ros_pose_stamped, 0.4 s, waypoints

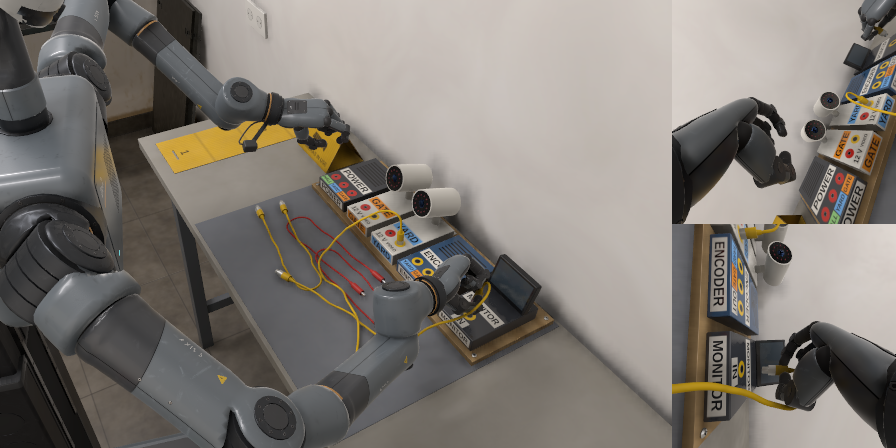R 714 -117 102, 80 -16 -58, 42 84 34, 1, tips 15 32 108, 25 55 110, 6 45 63, -14 43 56. L 545 281 195, 57 13 -81, -79 35 -50, 12, tips 17 -27 107, 26 -66 109, 6 -44 75, -13 -40 67. Base. Camera 251 -788 927, 21 73 -65, 97 -26 1
right_pose: {position: {x: 0.7139, y: -0.1169, z: 0.1023}, orientation: {x: 0.277, y: 0.845, z: 0.054, w: 0.455}}
right_gripper: {position: 0.0011}
right_thumb: {thumb_x: 0.0154, thumb_y: 0.0325, thumb_z: 0.1080}
right_index: {index_x: 0.0246, index_y: 0.0551, index_z: 0.1097}
right_middle: {middle_x: 0.0056, middle_y: 0.0452, middle_z: 0.0632}
right_ring: {ring_x: -0.0135, ring_y: 0.0426, ring_z: 0.0561}
left_pose: {position: {x: 0.5453, y: 0.2812, z: 0.1949}, orientation: {x: -0.558, y: 0.771, z: -0.119, w: 0.282}}
left_gripper: {position: 0.0118}
left_thumb: {thumb_x: 0.0171, thumb_y: -0.0265, thumb_z: 0.1074}
left_index: {index_x: 0.0257, index_y: -0.0661, index_z: 0.1091}
left_middle: {middle_x: 0.0056, middle_y: -0.0436, middle_z: 0.0749}
left_ring: {ring_x: -0.0131, ring_y: -0.0404, ring_z: 0.0667}
base: {forward: 0.0000, left: 0.0000, turn_left: 0.000}

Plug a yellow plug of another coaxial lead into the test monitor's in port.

right_pose: {position: {x: 0.7111, y: -0.1150, z: 0.0762}, orientation: {x: 0.285, y: 0.845, z: 0.066, w: 0.447}}
right_gripper: {position: 0.0000}
right_thumb: {thumb_x: 0.0185, thumb_y: 0.0411, thumb_z: 0.1045}
right_index: {index_x: 0.0236, index_y: 0.0470, index_z: 0.1054}
right_ring: {ring_x: -0.0134, ring_y: 0.0426, ring_z: 0.0561}
left_pose: {position: {x: 0.5452, y: 0.2813, z: 0.1949}, orientation: {x: -0.558, y: 0.772, z: -0.119, w: 0.282}}
left_gripper: {position: 0.0122}
left_index: {index_x: 0.0256, index_y: -0.0669, index_z: 0.1091}
left_middle: {middle_x: 0.0056, middle_y: -0.0437, middle_z: 0.0751}
left_ring: {ring_x: -0.0133, ring_y: -0.0403, ring_z: 0.0662}
